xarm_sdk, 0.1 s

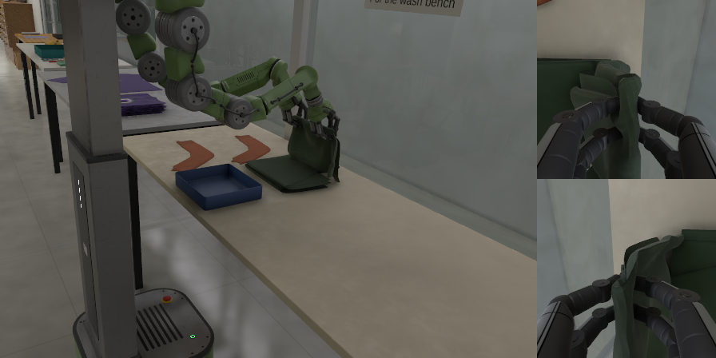R 682 -153 981, 53 0 -85, -85 0 -53, 2, tips 19 -10 144, 18 8 143, -18 9 143, -18 -11 145. L 681 29 981, 53 0 -85, 85 0 53, 1, tips 18 10 144, 18 -7 143, -18 -8 143, -18 9 144. Base. Camera -434 -1394 1459, 53 76 -38, 83 -55 6
right.set_servo_cartesian([681.9, -153.5, 981.3, -148.0, 0.0, -89.9])
right.set_gripper_position(15)
right.move_thumb(18.7, -10.2, 143.8)
right.move_index(18.4, 8.0, 143.0)
right.move_middle(-18.4, 9.1, 143.0)
right.move_ring(-18.4, -10.9, 144.7)
left.set_servo_cartesian([681.0, 29.0, 980.5, 148.1, 0.0, 90.1])
left.set_gripper_position(9)
left.move_thumb(18.4, 10.0, 144.1)
left.move_index(18.4, -7.3, 142.6)
left.move_middle(-18.4, -8.3, 143.3)
left.move_ring(-18.4, 9.4, 144.4)
base.move(0.0, 0.0, 0.0)

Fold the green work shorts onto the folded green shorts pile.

right.set_servo_cartesian([670.8, -153.7, 975.5, -147.9, 0.0, -89.9])
right.set_gripper_position(0)
right.move_thumb(18.6, 17.2, 126.9)
right.move_index(18.4, -29.2, 116.2)
right.move_middle(-18.4, -29.4, 116.3)
right.move_ring(-18.4, 29.4, 115.5)
left.set_servo_cartesian([669.9, 28.8, 973.8, 147.9, -0.1, 90.1])
left.set_gripper_position(0)
left.move_thumb(18.4, -17.2, 126.4)
left.move_index(18.4, 29.2, 115.7)
left.move_middle(-18.4, 29.5, 115.1)
left.move_ring(-18.4, -30.5, 114.6)
base.move(0.0, 0.1, 0.0)
